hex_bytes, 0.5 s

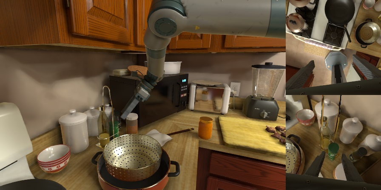R -96 279 703, -61 79 -5, -9 0 100, 55. L 52 -127 89, 0 100 0, -5 0 100, 128. Camera 421, 0 25 97, 100 0 0

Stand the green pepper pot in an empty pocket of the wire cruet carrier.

7F88036AB800800800923800800800800800800000
